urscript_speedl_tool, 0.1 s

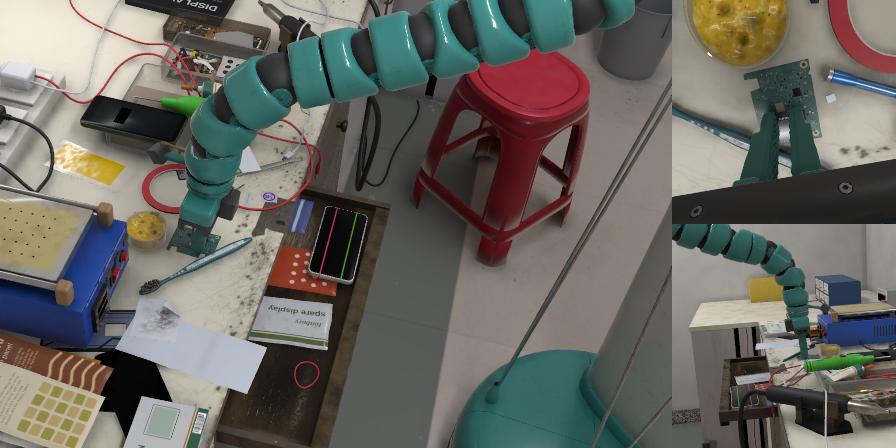R -84 1124 1028, -9 100 2, 23 0 97, 11. Camera 1139, 8 72 69, 99 -11 0

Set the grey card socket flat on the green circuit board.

speedl(in_tool([0.000, 0.000, 0.000, 0.00, 0.00, 0.00]), a=5)
rq_move(216)
